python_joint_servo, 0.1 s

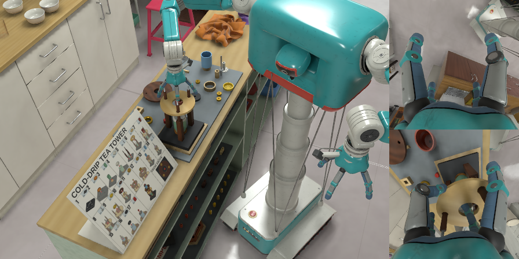R joints 36 79 -51 124 75 -79 1, 346 -362 1006, 2 1 -100, 62 78 2, 41, tips 0 -26 122, 75 0 122, 0 28 122, -75 0 122. L joints 58 82 -38 108 98 -105 131, 405 398 1213, 0 0 -100, 0 -100 0, 126, tips 0 73 123, 73 0 123, 0 -73 123, -73 0 123. Torso joints 598. Base. Camera 1105 620 2118, -44 -52 -73, -73 69 -5
right.servo_j([0.626, 1.373, -0.885, 2.157, 1.308, -1.374, 0.011])
right.gripper.move(0.041)
right.move_thumb(0.000, -0.026, 0.122)
right.move_index(0.075, 0.000, 0.122)
right.move_middle(0.000, 0.028, 0.122)
right.move_ring(-0.075, 0.000, 0.122)
left.servo_j([1.016, 1.429, -0.658, 1.890, 1.716, -1.831, 2.290])
left.gripper.move(0.126)
left.move_thumb(0.000, 0.073, 0.123)
left.move_index(0.073, 0.000, 0.123)
left.move_middle(0.000, -0.073, 0.123)
left.move_ring(-0.073, 0.000, 0.123)
torso.move(0.598)
base.move(0.000, 0.000, 0.000)

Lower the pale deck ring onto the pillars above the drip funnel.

right.servo_j([0.592, 1.338, -0.913, 2.126, 1.248, -1.340, 0.006])
right.gripper.move(0.026)
right.move_thumb(0.000, 0.005, 0.103)
right.move_middle(0.000, -0.016, 0.090)
right.move_ring(-0.076, 0.000, 0.122)
